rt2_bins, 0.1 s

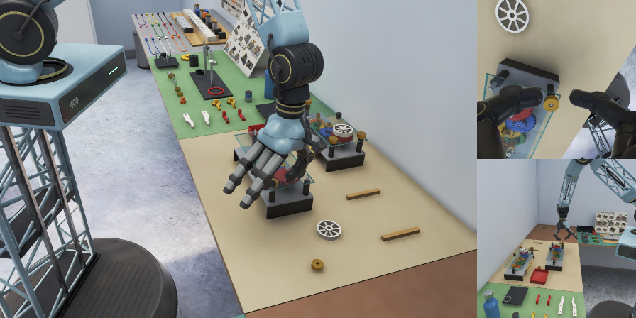R 642 -46 122, -4 -5 -100, -70 -71 6, 33, tips 0 -29 158, 30 125 157, 0 27 160, -30 125 157. Base. Camera 670 -787 666, -14 83 -54, 99 17 0

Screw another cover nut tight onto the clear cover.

0 135 119 128 128 128 164 199 128 128 128 128 128 128 128 128 128 128 128 128 128 128 128
